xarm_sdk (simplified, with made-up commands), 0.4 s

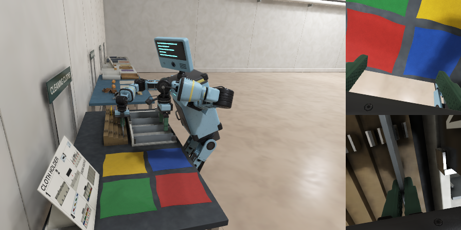R 535 -112 66, 1 0 -100, -100 -1 -1, 6. L 329 500 311, 0 0 -100, 0 -100 0, 110. Base. Camera 547 1519 743, -24 -91 -34, -97 24 4
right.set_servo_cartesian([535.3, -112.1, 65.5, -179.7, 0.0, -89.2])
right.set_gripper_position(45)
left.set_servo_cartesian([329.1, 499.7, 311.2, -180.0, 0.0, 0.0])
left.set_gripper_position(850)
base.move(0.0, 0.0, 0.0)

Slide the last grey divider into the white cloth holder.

right.set_servo_cartesian([535.4, -112.1, 76.4, -179.8, 0.0, -89.1])
right.set_gripper_position(3)
left.set_servo_cartesian([328.9, 499.7, 311.3, -180.0, 0.0, 0.0])
base.move(-0.1, 0.0, 0.0)
